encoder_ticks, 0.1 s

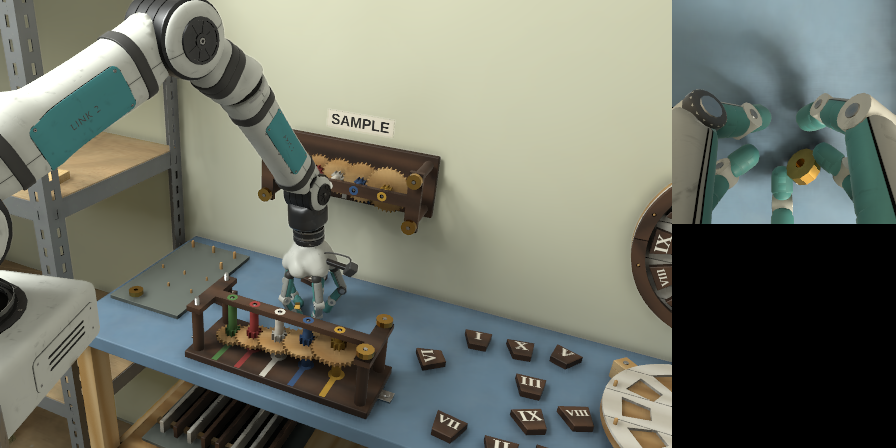R joints 30 57 85 -6 36 -122, 584 -313 22, 1 -7 -100, -13 99 -7, 46, tips 0 -29 145, 27 -9 145, 20 25 146, -20 24 146, -27 -9 145. Torso joints 778. Base. Camera -422 -462 688, 90 10 -43, 14 -99 6
2384,2691,3017,1982,2455,658,46,0,-29,145,27,-9,145,20,25,146,-20,24,146,-27,-9,145,778,0,0,2048

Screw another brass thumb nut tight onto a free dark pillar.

2383,2682,3021,1983,2460,657,43,0,-30,146,27,-9,145,17,23,145,-17,24,145,-28,-9,145,778,0,0,2048
